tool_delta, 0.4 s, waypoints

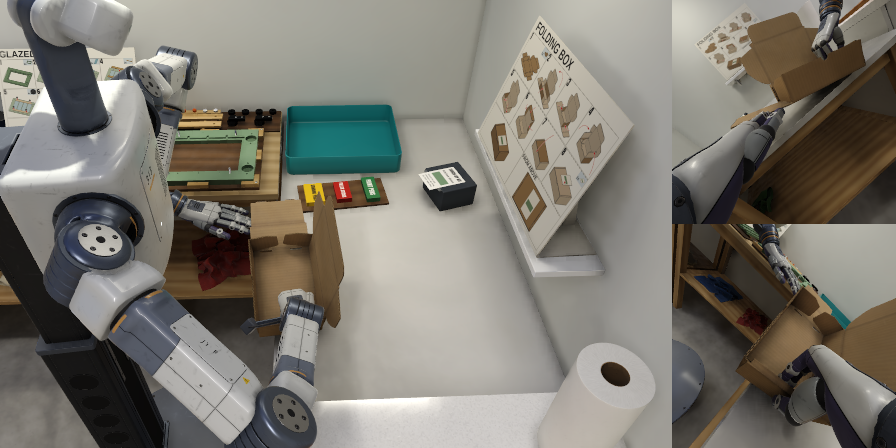R -95 1017 748, -1 99 12, -20 -11 97, 3, tips 15 32 123, 23 51 125, 6 50 123, -10 43 56, -22 41 51. L -293 1027 1025, 40 91 -6, -90 40 15, 29, tips 56 -104 74, 26 -142 98, 4 -153 103, -17 -142 102, -40 -123 85. Base. Camera 1854, 1 68 73, 100 -1 0

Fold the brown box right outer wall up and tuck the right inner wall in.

R500497505501502500497t503538480i495480489m499484492r500499501l501499501 L502500500500500500501t501500500i500499500m500499498r500496495l500500500 B500499500
